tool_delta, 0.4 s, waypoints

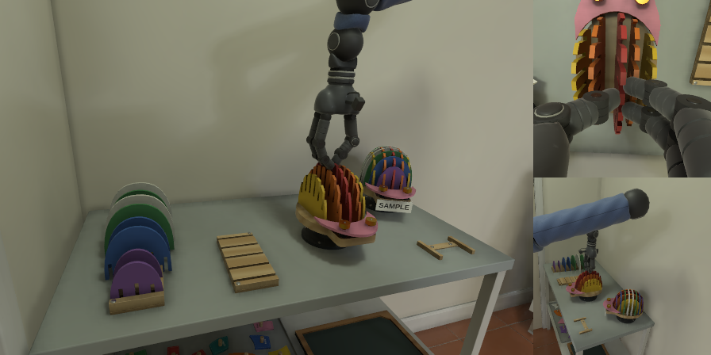R 168 202 761, 0 100 -1, -95 -1 -32, 0, tips 0 -12 176, 15 10 178, -15 10 177. Camera 1216, 2 32 95, 100 -5 0

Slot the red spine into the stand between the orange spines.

R500490502493500500501t500521489i500484493m500484493
